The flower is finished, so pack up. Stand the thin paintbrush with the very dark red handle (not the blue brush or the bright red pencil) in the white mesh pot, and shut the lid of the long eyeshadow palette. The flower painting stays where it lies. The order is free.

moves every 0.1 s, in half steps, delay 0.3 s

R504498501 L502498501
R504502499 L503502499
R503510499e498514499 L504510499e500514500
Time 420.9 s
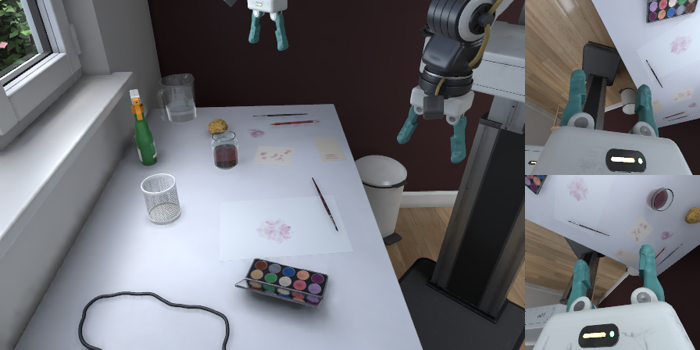C534 R503561468500600500430500571072e573472472 L565580385500600500429500571072e624480405

R503522499e500528500 L504524499e500526500
R504534501e500540500 L504536501e500540500
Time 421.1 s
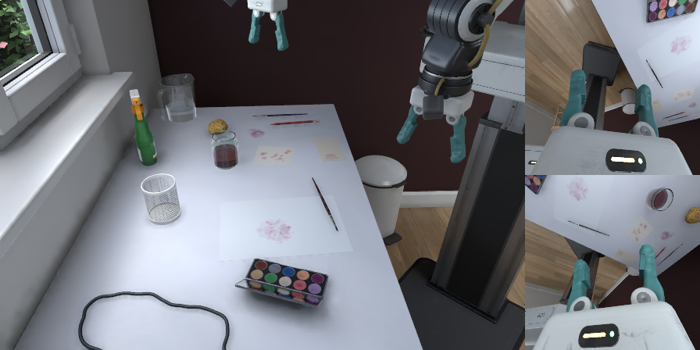C534 R503561468500600500430500571072e573472472 L565580385500600500429500571072e624480405

R504544501e498544499 L502544501e498546499
R503556499e494548500 L502554501e494550498
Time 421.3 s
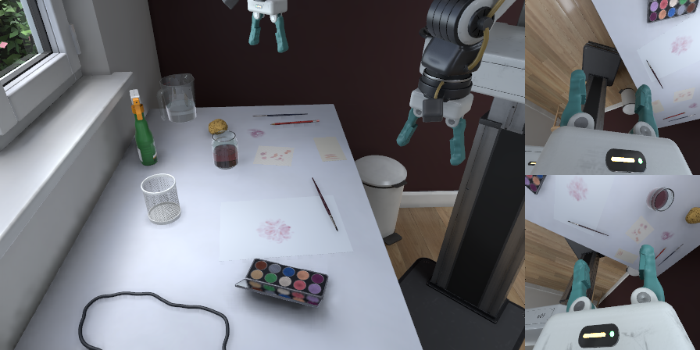C534 R503563468500600500430500571072e572473472 L565582385500600500429500571072e624481404

R503550499e494546500 L503550499e494548498
R502544501e498544499 L503544499e498544499
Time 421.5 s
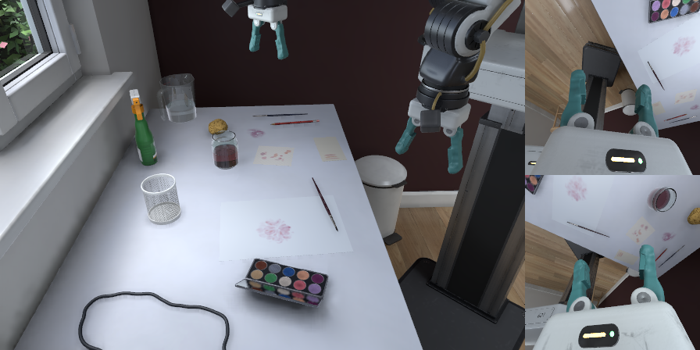C534 R503567468500600500429500571072e572476472 L565586385500600500429500571072e624485405

R504538501e500544500 L504540501e500544500
R504540499e500544500 L504542501e500544500
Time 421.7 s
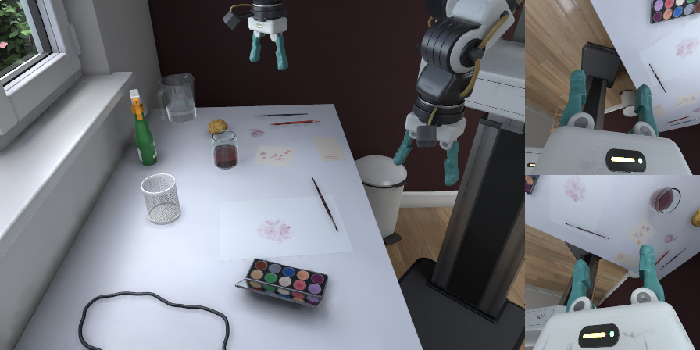C534 R503574468500600500429500571072e572481472 L565592385500600500429500571072e623490404

R504542499e500544500 L504544501e498546499
R502540501e500544500 L503540499e500544500
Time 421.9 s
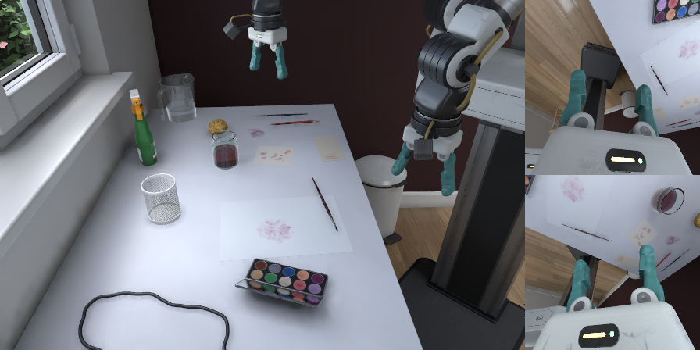C534 R503578468500600500429500571072e572486472 L565597385500600500429500571072e623494404

R502542501e498544499 L503542499e500544500
R504538501e500542500 L502538501e500542500
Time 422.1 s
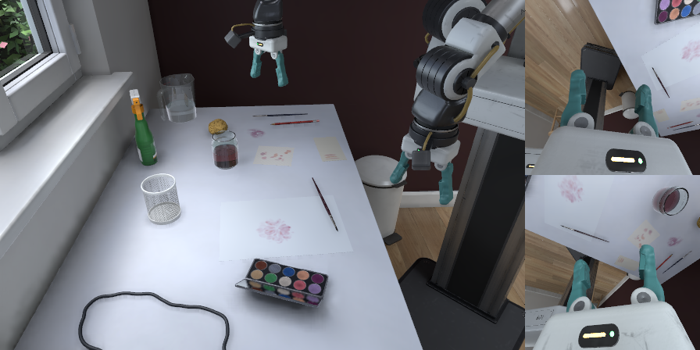C534 R503582468500600500429500571072e572490472 L565601385500600500429500571072e623499404

R504540499e500542500 L504542501e498544499
R503538499e500542500 L502538501e500542500
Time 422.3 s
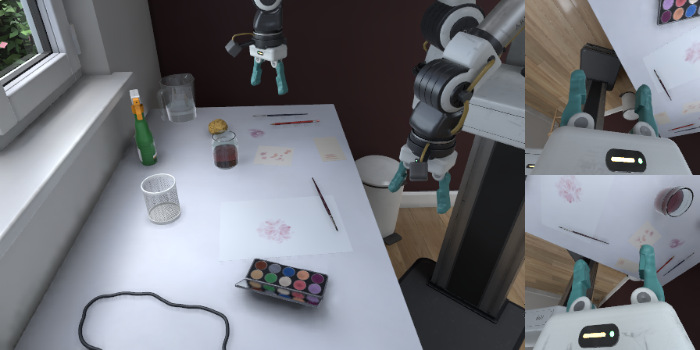C534 R503587468500600500429500571072e572495472 L565606385500600500429500571072e623503404

R503540499e498544499 L502542501e500544500
R502540501e500544500 L502542501e500544500
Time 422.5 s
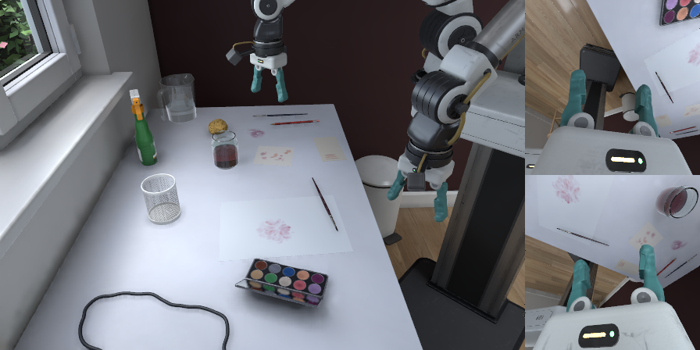C534 R503591468500600500429500571072e572499472 L565610385500600500429500571072e623508404

R504540501e500544500 L504540499e500544500
R504532501e504542499 L503532499e504540501
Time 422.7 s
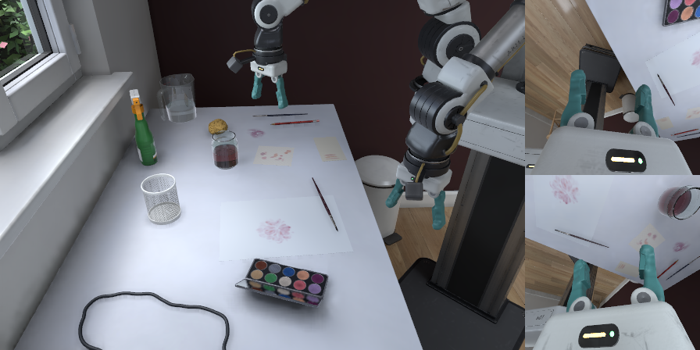C534 R503596468500600500429500571072e572504472 L565614385500600500429500571072e623512404

R504518499e504532499 L502520501e506530502
R503506499
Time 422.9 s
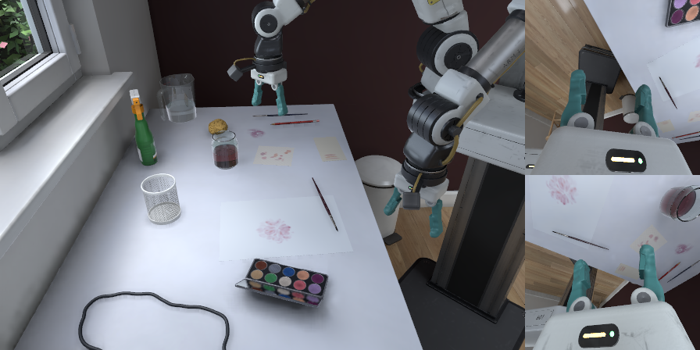C534 R503600468500600500429500571072e572508472 L565619385500600500429500571072e623517404

hold
hold
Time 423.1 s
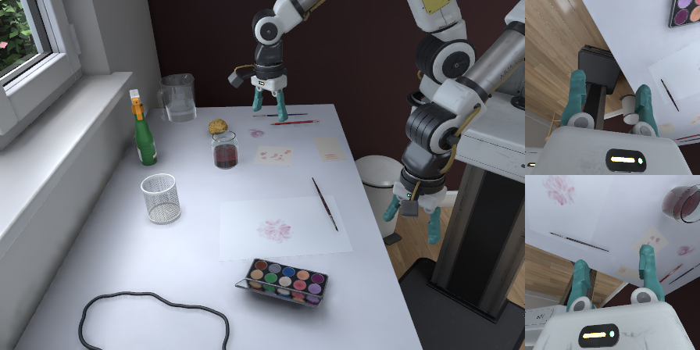C534 R503603468500600500429500571072e572512472 L565622385500600500429500571072e623521404

hold
hold
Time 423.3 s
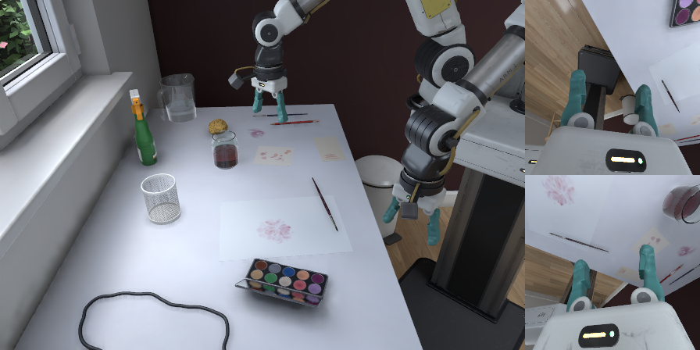C534 R503604468500600500429500571072e573514472 L565623385500600500429500571072e624523404

R503508476499496502497 L486508504506492508491
R505516449497492503482 L470518508514484517474
R506524427494488505500 L459526510519478521500
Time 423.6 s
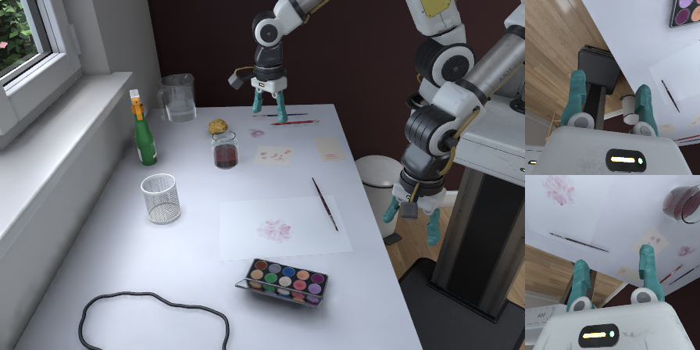C534 R503604468500600500429500571072e572514472 L565623385500600500429500571072e624522404

R506530414494488505465 L455528511518476522460
R507534404494486506500 L454528513518476524478
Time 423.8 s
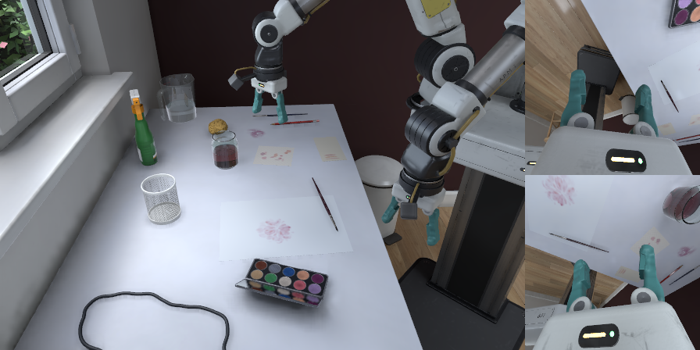C534 R503604466500600500429500570072e572514472 L564623385498600501428498570072e623523404

R509534398494484506473 L455526511517476526481
R509534396492484506500 L455524511517478526500
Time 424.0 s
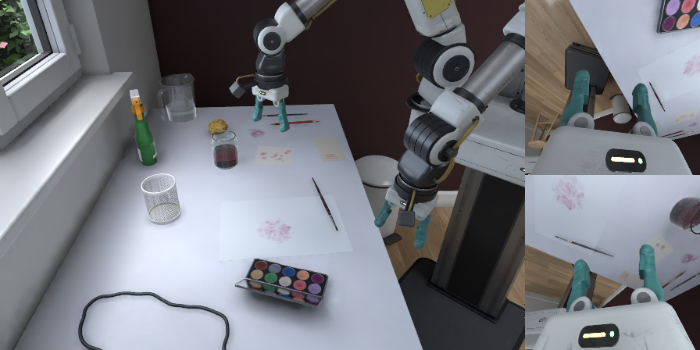C534 R503607459499600498426500567069e572515470 L559626386491599507424489564051e622525402

R508536394492484506484 L453524510516476528485
R508536394492482506500 L453526510514476528500
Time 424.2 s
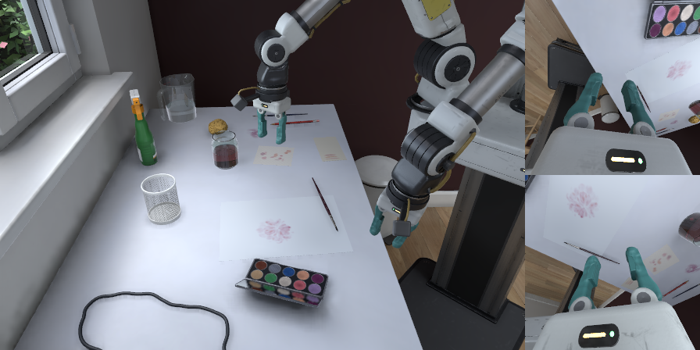C534 R504611449497600496423500564037e570516467 L554629387483598512420479556029e620527399

R508536394492482506493 L453526510512476529500
R508534394490484505500 L453524510512476529500
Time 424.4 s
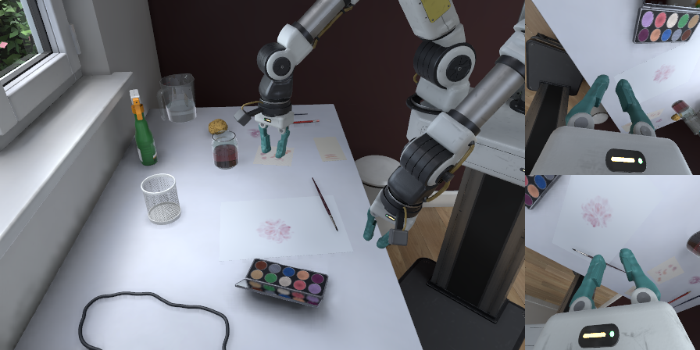C534 R505614439496600494419500559021e568518464 L549632388473595516418469548011e619529396

R508534395490484505500 L453524508509476530500
R508534395490484505500 L453524508509476530500
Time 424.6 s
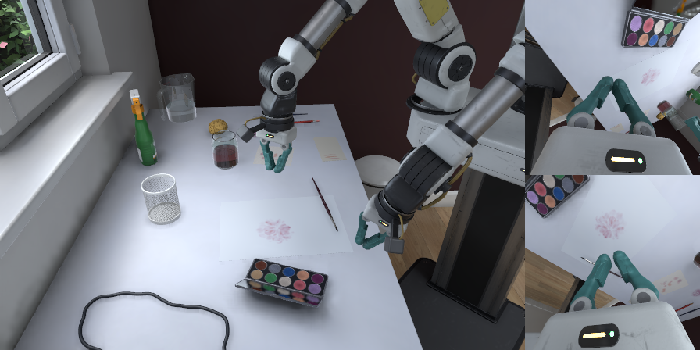C534 R505618428494599491416500554004e565520460 L544635390463591518418459539000e618531393

R508536394492484506500 L455524509508476530500
R508534400492486506500 L460518506506478527500
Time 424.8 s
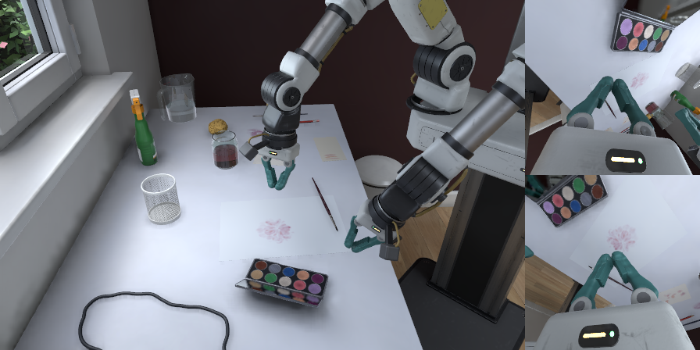C534 R506622417493599488413500549000e563524456 L539637391453587518419450531000e617535388

R508530408492486504500 L465512504505482523500
R505524424492488504500 L480504502503490516500
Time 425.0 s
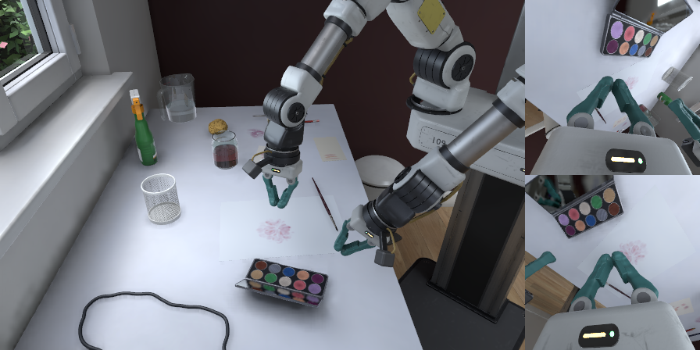C534 R506626406493599484410500544000e560527452 L534640392444581516422441523000e617540381

R504518440493490502500
R504510468 L500498500
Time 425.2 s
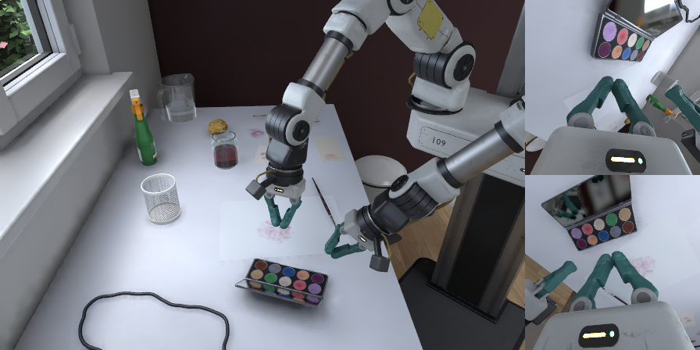C534 R507630395492598482408500539000e559532447 L530643392436575513426434515000e618548373

R501502490497498501500
hold
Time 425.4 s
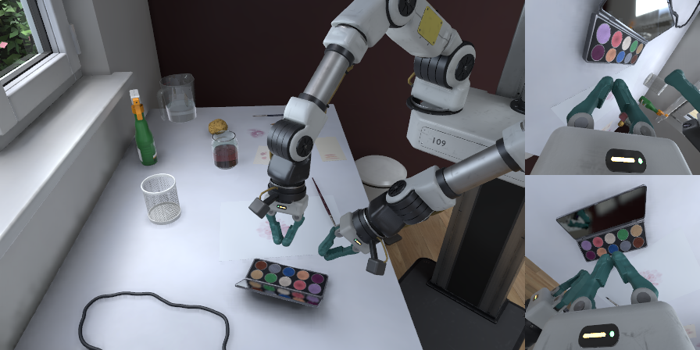C534 R507633387492598479406500535000e557536443 L527644392431571511429430511000e619554368

hold
hold
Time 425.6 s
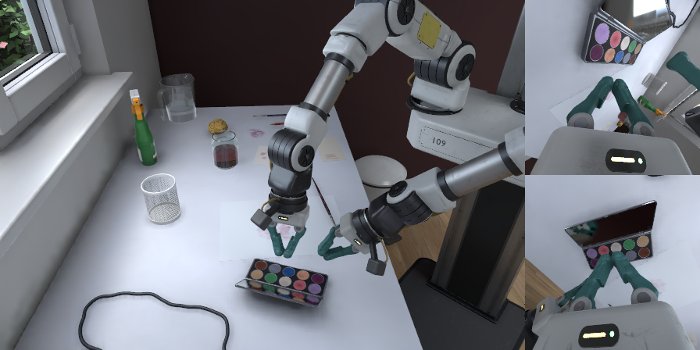C534 R508634383493597478405500533000e557539441 L527644392430571511430429511000e619555367

hold
R504496501 L504498501
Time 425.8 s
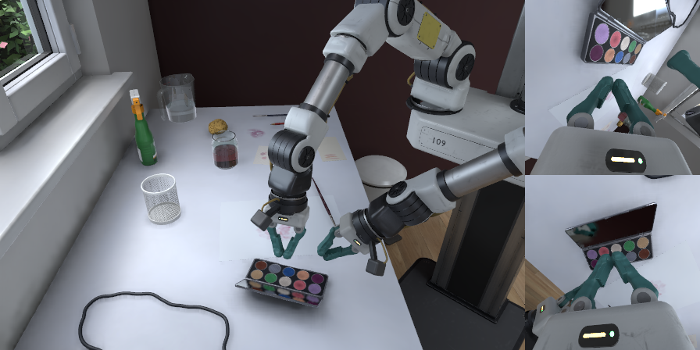C534 R507634383492597477405500532000e557539441 L527644392430571511430429511000e619555367

L506496502
R504496501
hold
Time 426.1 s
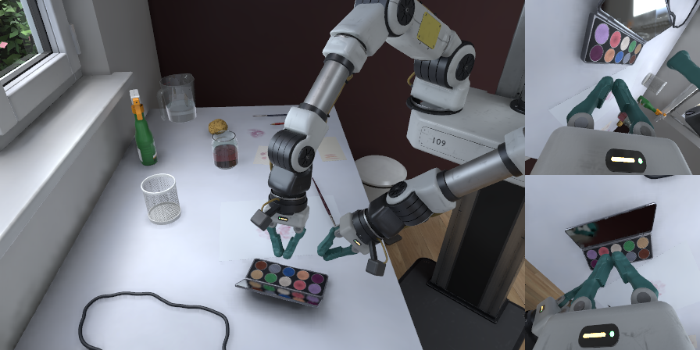C534 R507634383492597477405500532000e557539441 L527644392430571511430429511000e619555367

hold
R492508479 L488514498
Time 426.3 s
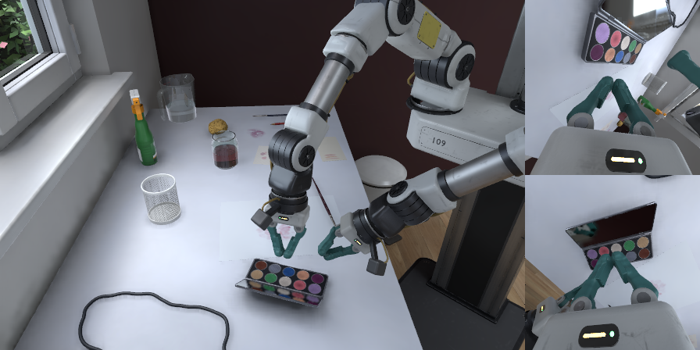C534 R508634383492597477405500533000e557539442 L527643393430571511430429511000e619555367

R483520453 L475528494
R475534432 L467536492
R471540426 L471534493
